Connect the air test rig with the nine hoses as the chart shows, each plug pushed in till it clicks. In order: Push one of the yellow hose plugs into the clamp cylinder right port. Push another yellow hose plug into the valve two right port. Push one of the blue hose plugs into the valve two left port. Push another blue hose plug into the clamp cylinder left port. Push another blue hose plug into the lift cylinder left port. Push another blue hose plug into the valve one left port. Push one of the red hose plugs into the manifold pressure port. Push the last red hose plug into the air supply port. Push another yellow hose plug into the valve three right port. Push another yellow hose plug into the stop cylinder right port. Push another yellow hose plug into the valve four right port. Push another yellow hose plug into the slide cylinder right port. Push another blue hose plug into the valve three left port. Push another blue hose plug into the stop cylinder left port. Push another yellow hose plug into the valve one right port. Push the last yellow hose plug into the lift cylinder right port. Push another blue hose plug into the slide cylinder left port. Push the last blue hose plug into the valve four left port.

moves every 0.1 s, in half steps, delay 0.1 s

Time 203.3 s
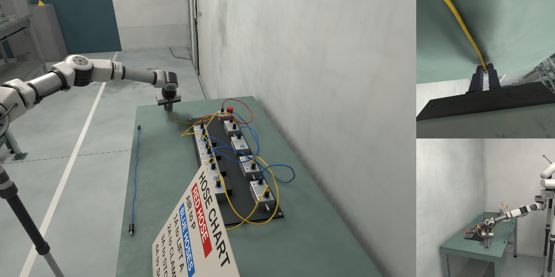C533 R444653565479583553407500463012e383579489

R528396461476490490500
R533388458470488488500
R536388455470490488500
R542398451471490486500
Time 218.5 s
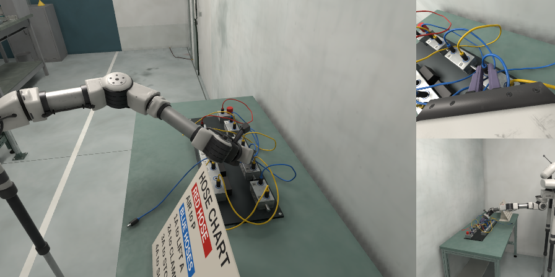C533 R534643450548556568581500442012e429581449

R500516500
R500524500
R500528500
R500532500
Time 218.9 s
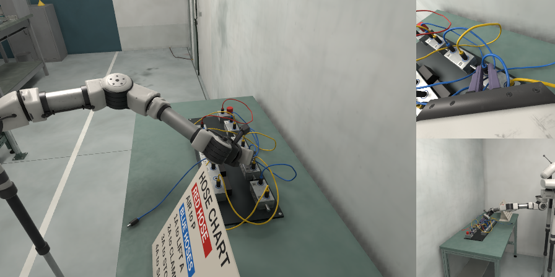C533 R534644450548555568581500442012e430582449

R500532500
R498522499
R500510500
R500500500
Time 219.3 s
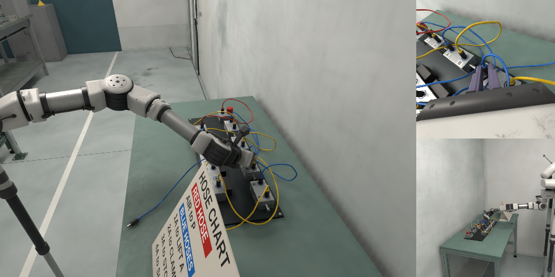C533 R534645450549555568581500442012e430583448

R500498500
hold
hold
R498498499500500500510
hold
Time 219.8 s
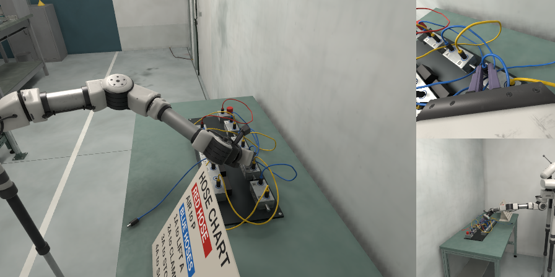C533 R534645450548556567581500442012e430583449

hold
hold
R492488491
R478470471497500501500
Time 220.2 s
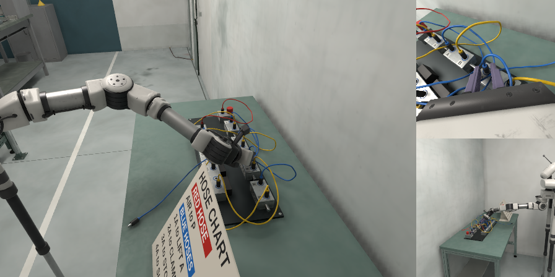C533 R533645450548556567581500442022e429582449

R463444460491502508500
R455420459482502515500
R450406462475502519500
R443406462470504521500
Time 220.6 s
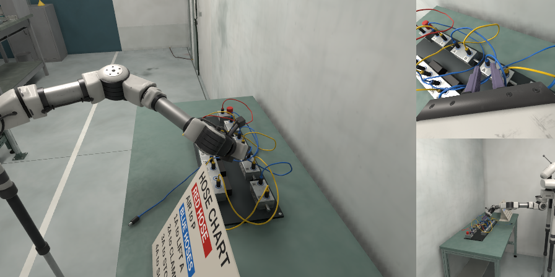C533 R527634443545563563581500441022e427574453

R434420457468504525500
R422440449468504527500
R410466440467504529500
R398486434464504530500
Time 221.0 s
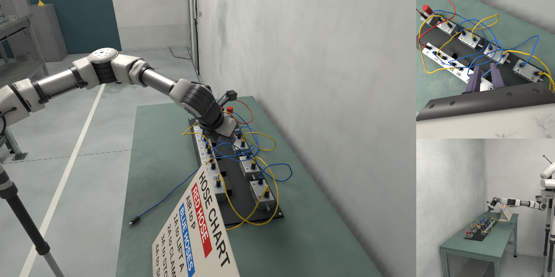C533 R513617433535582545579500439022e420564460

R391498429464504532500
R388502426464504532500
R386504424464504532500
R384504425463504534500
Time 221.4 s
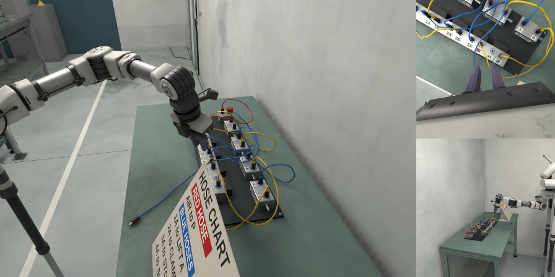C533 R490615418517596521577500436022e415566467

R384504425463504534500
R388506426464504532500
R395520431464504532500
R407540439466502533500
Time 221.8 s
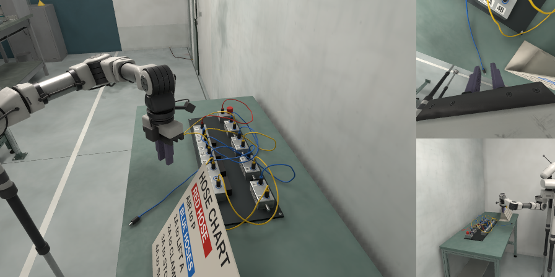C533 R466616402495600495575500434022e411573472

R422566449468502532500
R436588457470504528500
R450598466473504523500
R466596476481502519500
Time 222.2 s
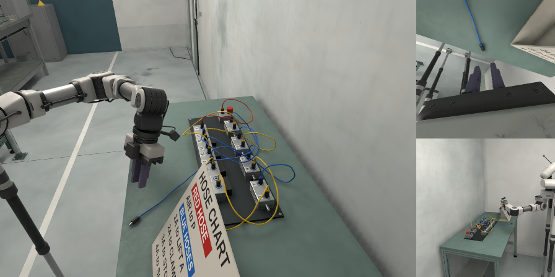C533 R449629391474592472573500432022e407590475

R480572485488502511500e485562495
R491536495494500504500
hold
hold
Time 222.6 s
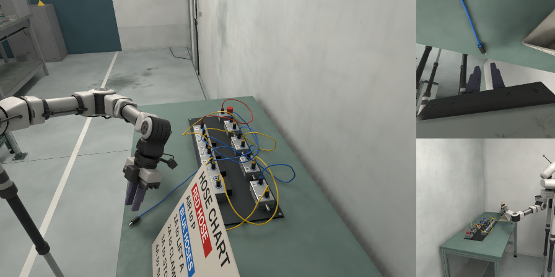C533 R444644387465586463572500431022e404603474

hold
R501526503500490500500
R503554505500480500500
R501560504500482500500
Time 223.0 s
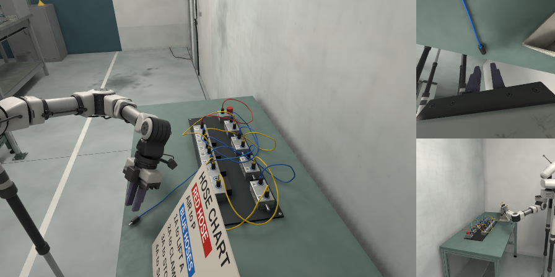C533 R444646387466586463574500433022e402604475

R501552504500488500500
R501538503
R500526500
R500514500
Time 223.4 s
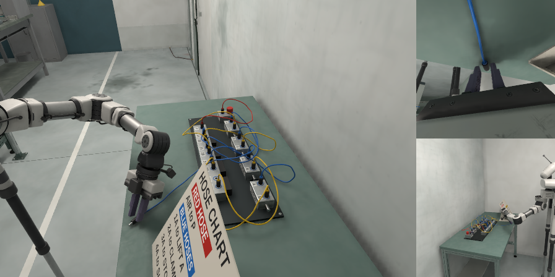C533 R444657388470586459580500440022e398609476

hold
hold
R502500501501500498478
hold
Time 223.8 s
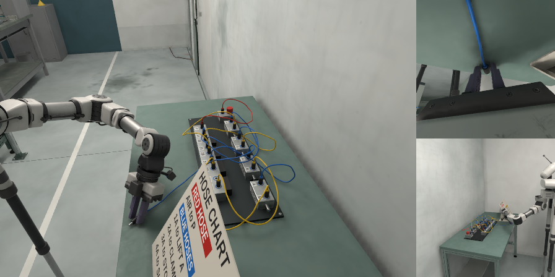C533 R444659388470586459580500440022e398610476

hold
hold
hold
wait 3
R505470504503502499500
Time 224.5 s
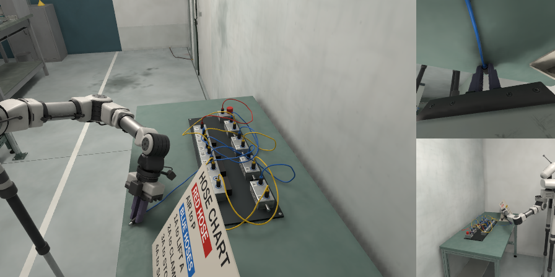C533 R444659388470587460580500440013e398609476

R511436506506506494500e518464502
R520410503516518482500e540434494
R525398496524528472500e553410486
R530390493528532467500e560394474
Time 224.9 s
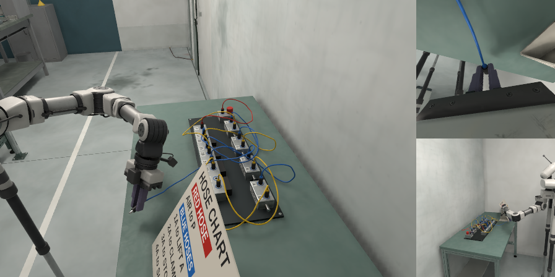C533 R447644389475592470575498433013e402602476

R532390492529534465500e553394469
R539396496527534465500e540400469
R546408503525532462500e526412473
R556426515524532461500e512432483
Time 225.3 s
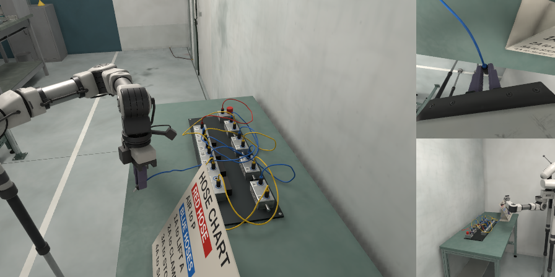C533 R455621388496600493555497416013e413579470

R568444525520534460500
R579466535514534458500
R588482545511534455500
R595490551510534453500
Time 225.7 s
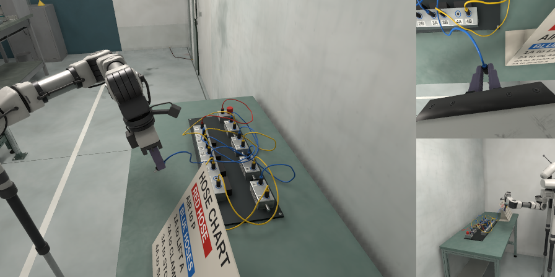C533 R470611394526597504531496405013e413568469

R596494553509534454500
R592502552507534454500
R586510552505534453500
R573528552503534454500
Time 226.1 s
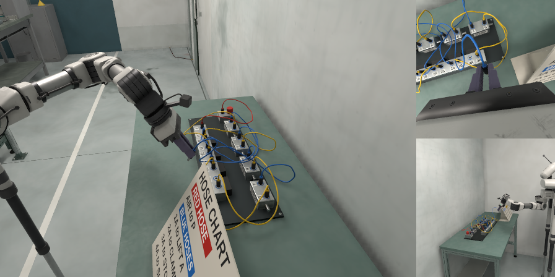C533 R490610405556583500504497400013e405572476

R558546553500532458500
R543568555495532458500
R531582553493534459500
R521586545491530465500e417594521
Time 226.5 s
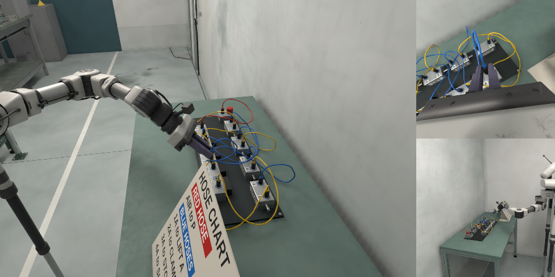C533 R502621417577562483479499402013e392589485

R513582536493524472500e438570509
R506572521495514484500e465552499
R500558506e485536495
R500534500e496524494
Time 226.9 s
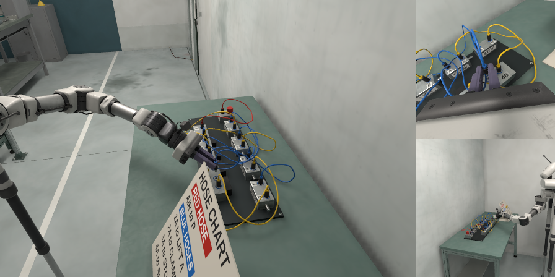C533 R504637423582547469464500407013e379605487

R500512500e499510497
hold
hold
R500510500
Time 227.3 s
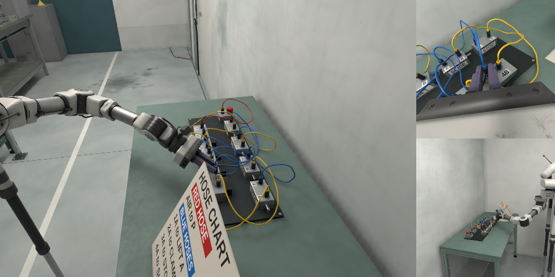C533 R504640423582547469465500406013e378607486

R502520501
R509516510
R516506520
R519500525
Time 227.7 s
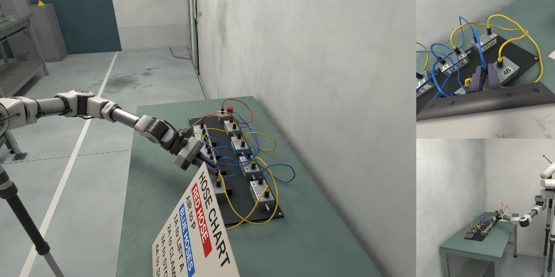C533 R505643424582547469465500406013e378609486

R517498525
R504492508
R491488490
R482488479e492510499
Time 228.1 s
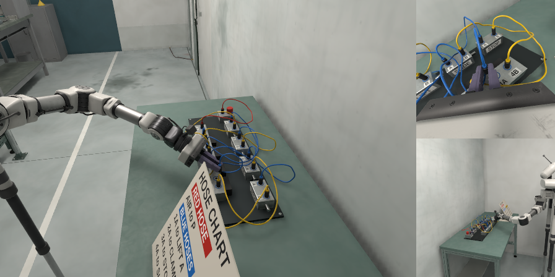C533 R507642427582548469464500407013e380605487

R482490479e492510499
R490496486e496508499
Re500502500
hold
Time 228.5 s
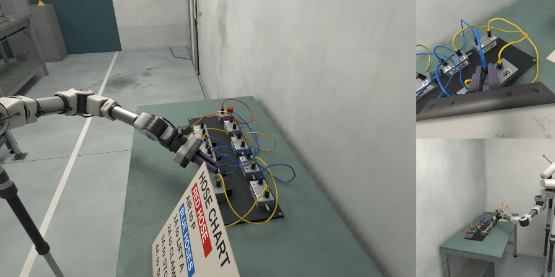C533 R505640423582547469465500406013e378607486

hold
R499508497
R499516496
R501516498
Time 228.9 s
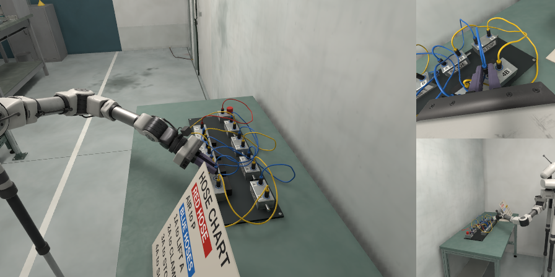C533 R504641423582548469465500406013e378607486

R500514500
R500514500
R500514500
hold
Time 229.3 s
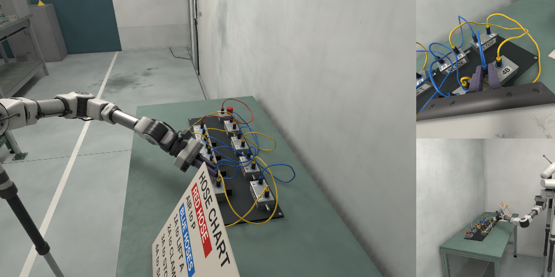C533 R505644423583547469465500406013e378610485

hold
hold
R501516498
R501524498
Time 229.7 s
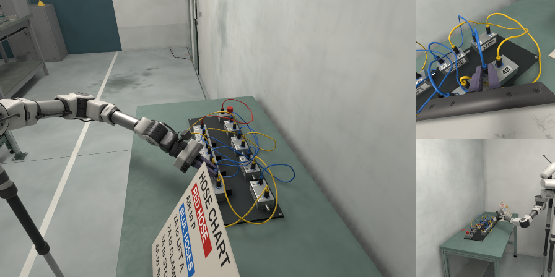C533 R505644423583547469465500406013e378611485

R499528497
R501532498
R501532498
R501522498
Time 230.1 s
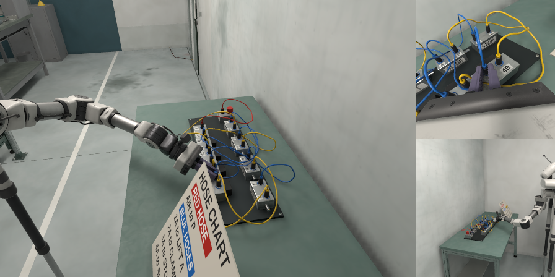C533 R505646423584545468465500406013e377614484

R501512498
R499500497e509480505
R499498497e507482504
Re504492501
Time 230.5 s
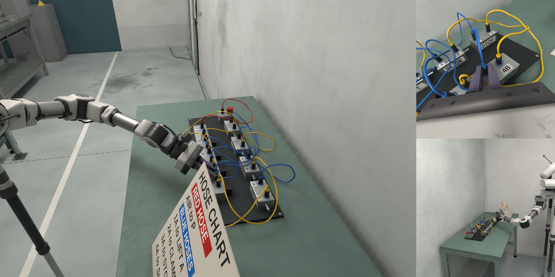C533 R505646423583547469465500406013e378612485

hold
hold
R498498499500500500510
hold
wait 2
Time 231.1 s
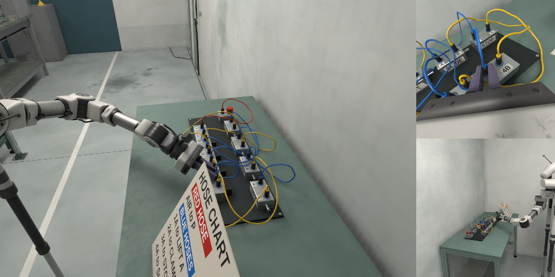C533 R505646423582548469465500406016e378612485

hold
hold
R490492505
R469478511
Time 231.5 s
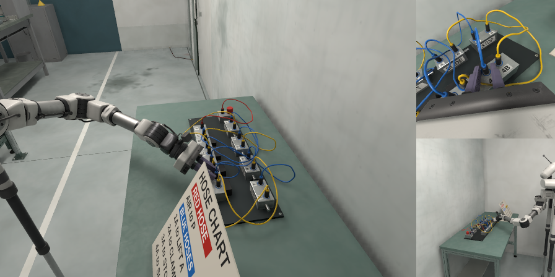C533 R504646423582548469465500406022e378611485

R464456513504502508500e482432528
R472430509508506520500e511370531
R484412503512510527540e531330521
R491402497513512530540e537326502
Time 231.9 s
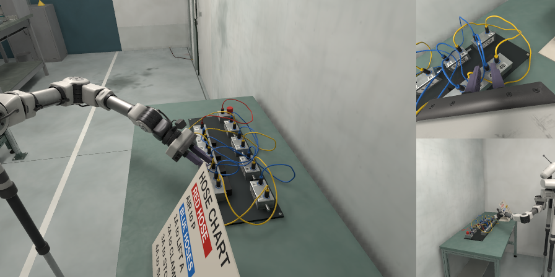C533 R498634425577556469463500407023e375597490

R493396496514512532540e537348485
R489394494516514535537
R484398490518514535500
R482396490519514536500
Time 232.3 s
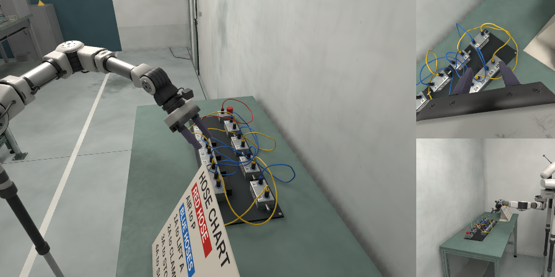C533 R496612425558576470454500411065e383565488

R486420491516512529500
R493460496
hold
hold
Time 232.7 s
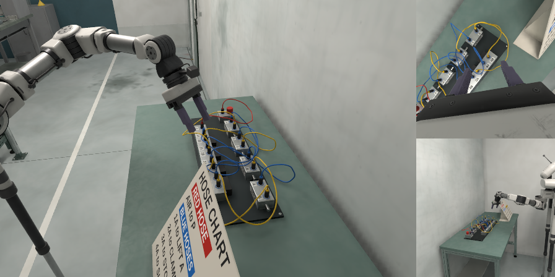C533 R493598423544586474448500414066e389552482

hold
hold
hold
R500500500
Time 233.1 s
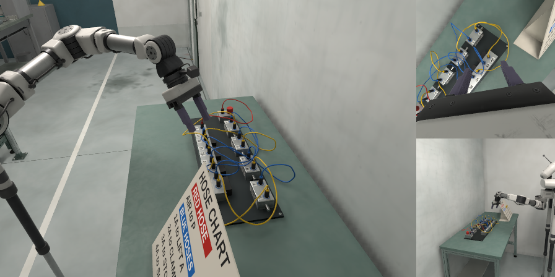C533 R493598423544586474448500414066e389552482

hold
hold
hold
hold
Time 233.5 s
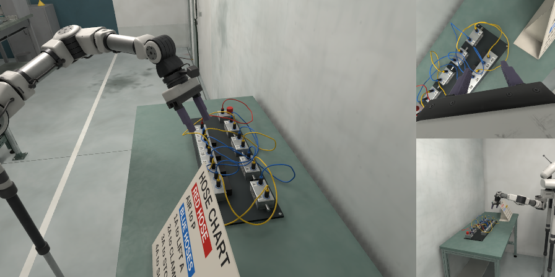C533 R493598423544586474448500414066e389552482

done
